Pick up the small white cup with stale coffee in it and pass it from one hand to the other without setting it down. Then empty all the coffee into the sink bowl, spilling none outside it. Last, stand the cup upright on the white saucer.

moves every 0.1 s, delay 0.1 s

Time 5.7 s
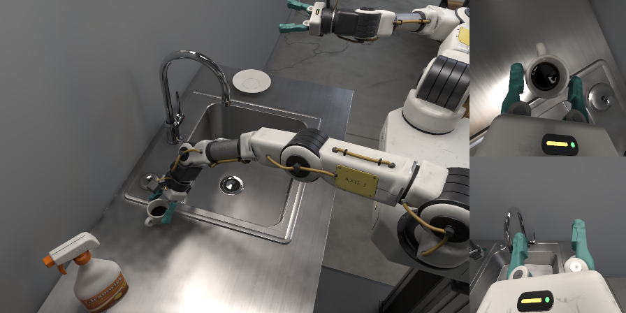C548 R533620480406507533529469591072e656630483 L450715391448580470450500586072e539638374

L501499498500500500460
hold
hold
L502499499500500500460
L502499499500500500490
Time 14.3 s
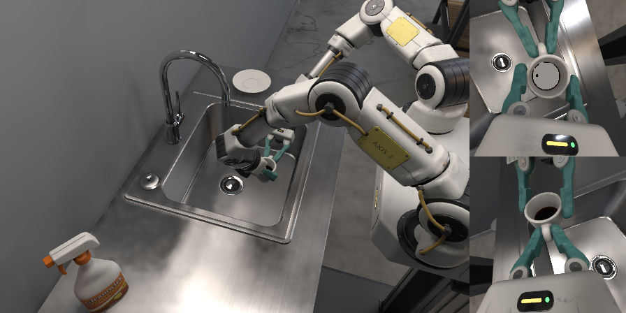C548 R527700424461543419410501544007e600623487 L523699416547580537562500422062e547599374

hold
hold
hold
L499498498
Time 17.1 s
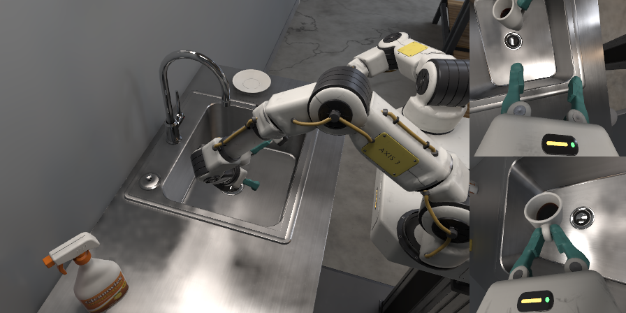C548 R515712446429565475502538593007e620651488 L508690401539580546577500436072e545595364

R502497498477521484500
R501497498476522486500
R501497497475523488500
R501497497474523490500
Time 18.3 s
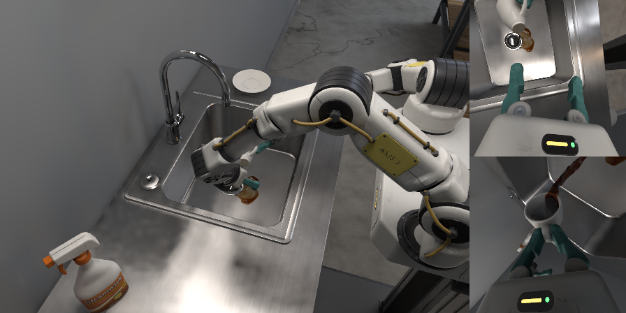C548 R516709444427553456563576487007e629667481 L508690401539580546577500436072e545595364

R501495498475508503500
R501496498481505503500
R501497498487503503500
R500497498493501502500
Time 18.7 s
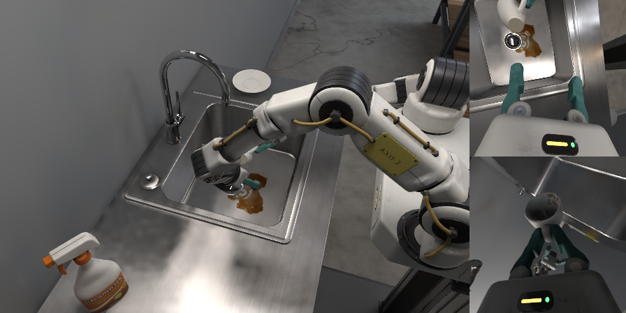C548 R516708443421535449558569457007e634677473 L508690401539580546577500436072e545595364

hold
hold
hold
hold
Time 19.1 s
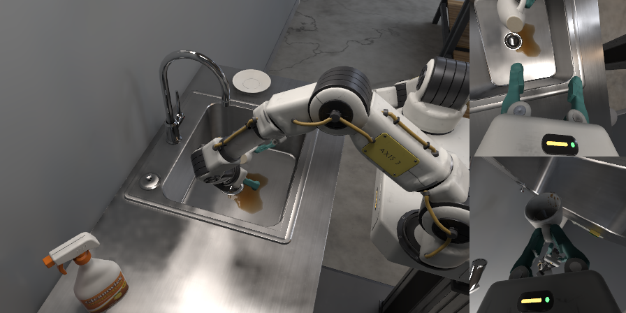C548 R515707443421533449558568455007e634678472 L508690401539580546577500436072e545595364

hold
R501500499504499500500
R501501499508498499500
R501502500516496498500
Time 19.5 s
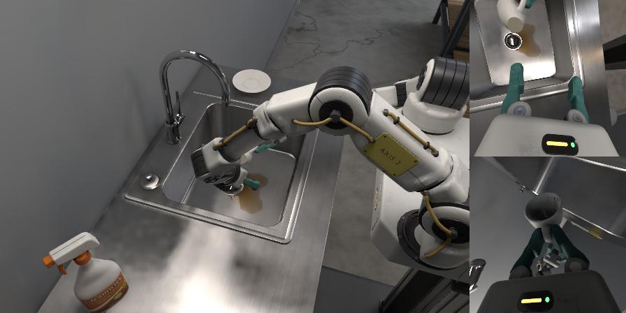C548 R515708443421535449558569458007e634678472 L508690401539580546577500436072e545595364

R501502501523494497500e488473524
R502502501532489497500
R502503501538485498500
R501503502542481501500e477469519
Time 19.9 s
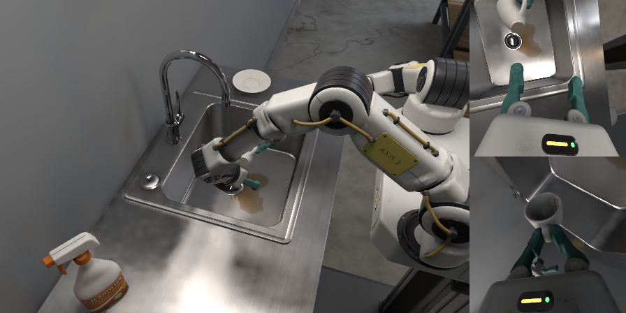C548 R516709444429556458564577496007e628664483 L508690401539580546577500436072e545595364

R501502503542478502500
R502498509541479503500
R503493515539483503500
R504486524536491502500
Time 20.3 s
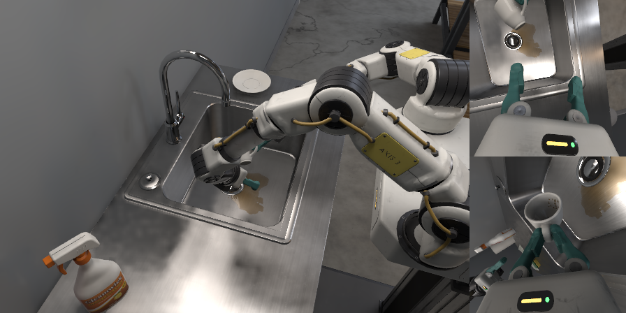C548 R516710446435571472556569546007e622656487 L508690401539580546577500436072e545595364

R504479532533499501500
R505475543531507501500e504488504
R506476551528513501500
R507481557526516501500
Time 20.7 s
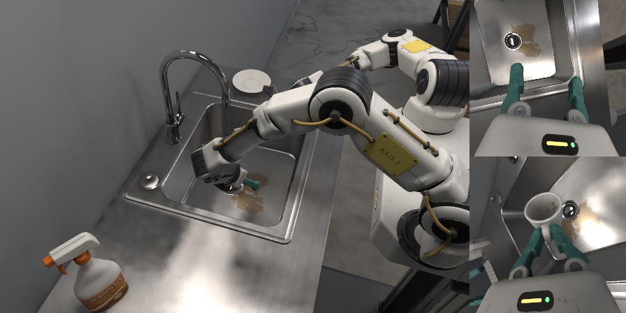C548 R517702460434575504555544571007e621648489 L508690401539580546577500436072e545595364

R506486559523515501500
R506493560521514501500
R507498562520513501500
R508502563518512501500
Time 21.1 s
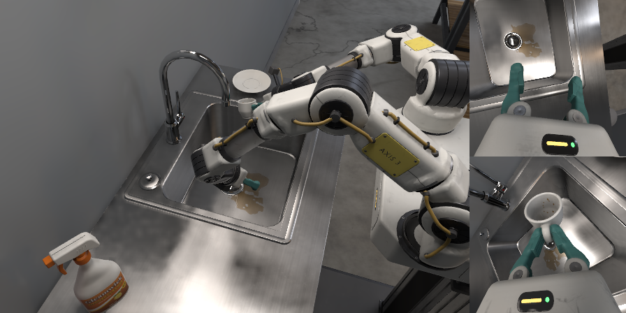C548 R519698485438566541569522569007e623645490 L508690401539580546577500436072e545595364

R508504562516511500500
R507505562514510500500
R507506561513509500500
R507506560512508501500
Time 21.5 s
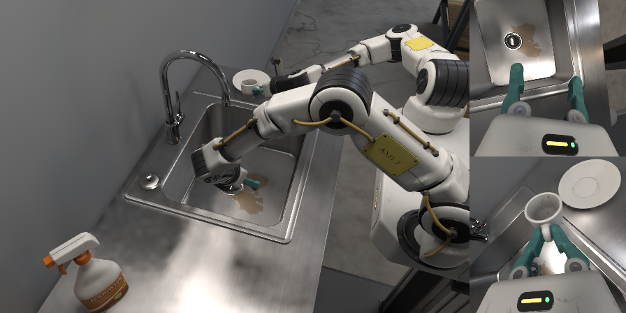C548 R520699506443557559576510564007e624645490 L508690401539580546577500436072e545595364

R508507558510507501500
R508508554509506501500
R507508548507505500500
R506508539506504500500
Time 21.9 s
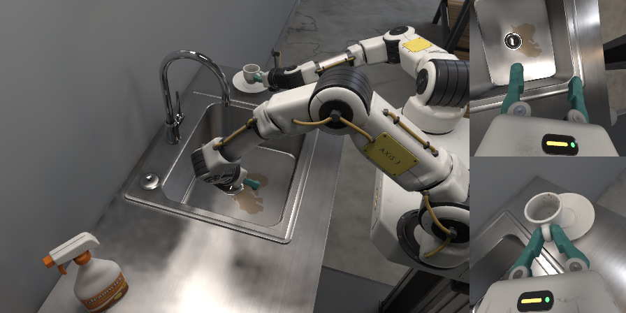C548 R522702530448547571582502558007e622647490 L508690401538580546577500436072e545595364

R505506529504503500500
R504505518
R503503511501501500500
hold
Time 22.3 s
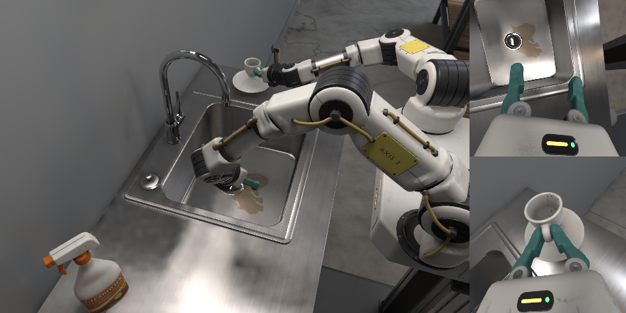C548 R523705539450544574583500556007e620649489 L508690401539580546577500436072e545595364

hold
hold
R501503498501501501500
R500507497
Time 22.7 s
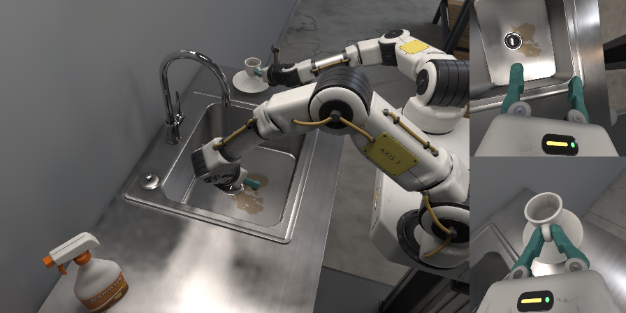C548 R523705539450544575583500555007e620649489 L508690401539580546577500436072e545595364

R500513496502500502500
R499517495502499502500
R500517496
R500515496502500501500
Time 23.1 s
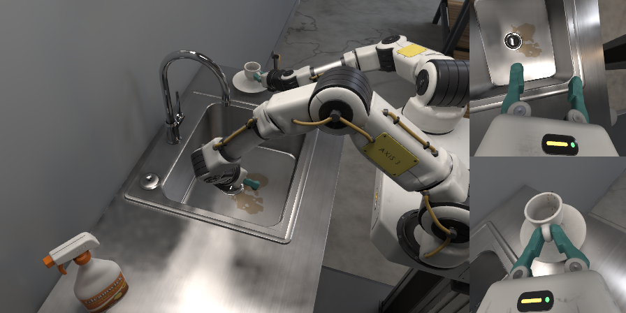C548 R522711538449541575583501556007e618654487 L508690401539580546577500436072e545595364

R501511498
R501507498
R501503499
R501502498
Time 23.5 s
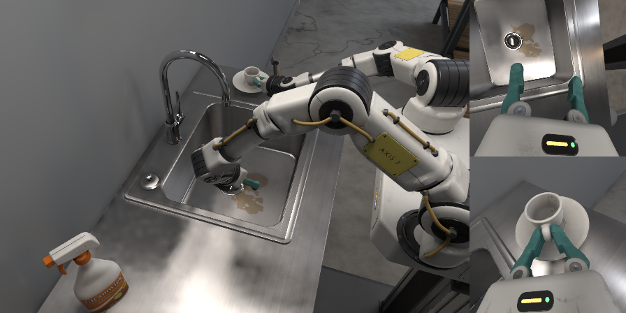C548 R522715538449540576583500556007e617657486 L508690401539580546577500436072e545595364

hold
hold
hold
hold
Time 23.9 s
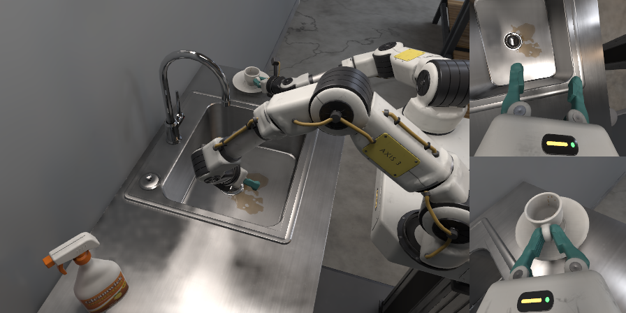C548 R523715538449539577583500555007e617657486 L508690401539580546577500436072e545595364

R501499499500500500500
hold
hold
hold
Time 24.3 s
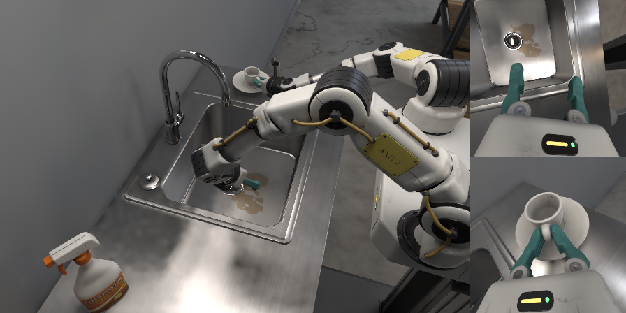C548 R523715538449539577583500556007e617657486 L508690401539580546577500436072e545595364

R501498499
hold
hold
hold
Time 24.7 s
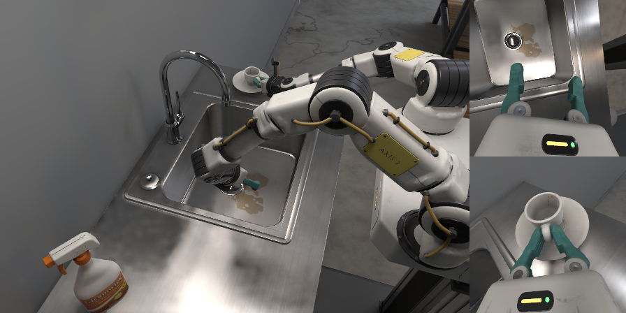C548 R523715538449539576583500556007e618657486 L508690401539580546577500436072e545595364

R501498498501500500525
hold
hold
hold
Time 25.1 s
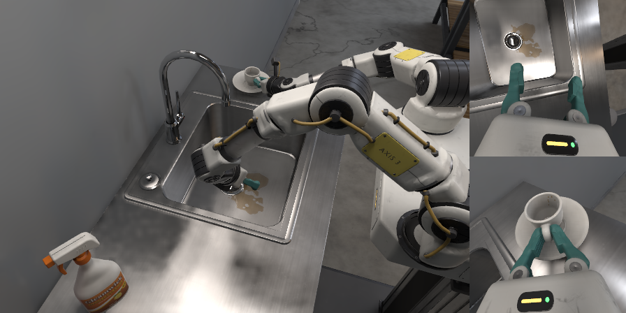C548 R523715538449539577583500556007e618657486 L508690401539580546577500436072e545595364

R500499499
hold
hold
R502498497499500500500
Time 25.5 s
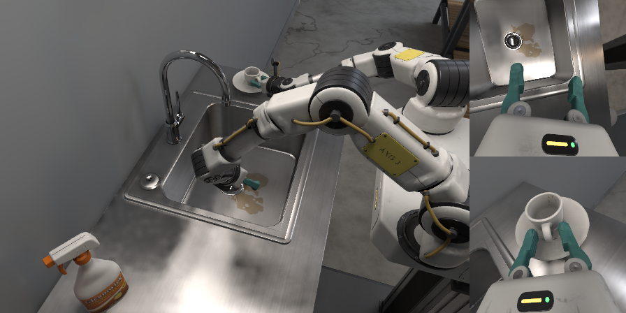C548 R522715538449539577583500556032e617657486 L508690401539580546577500436072e545595364

R504498494498500500500
R507495489
R511491484499500499508
R514482479
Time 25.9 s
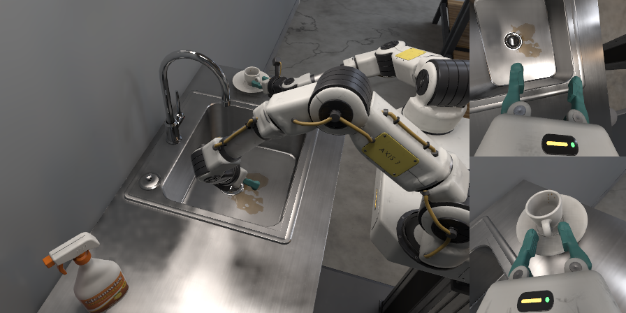C548 R524714536449540576583501556032e619657487 L508690401539580546577500436072e545595364

R516474476500500500524
R516465475
R515459476500500500538
R513457478
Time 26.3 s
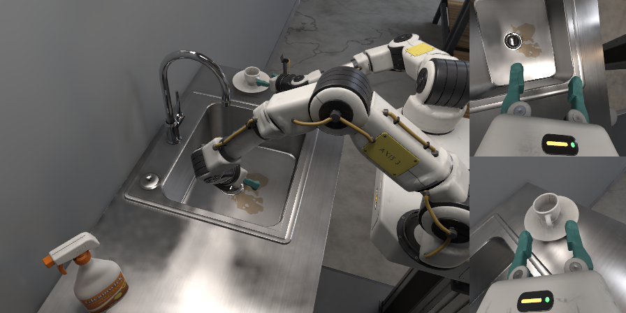C548 R530704527449541576583501556065e628652488 L508690401539580546577500436072e545595364

R511460482
R509468486
R506477490
R504487494
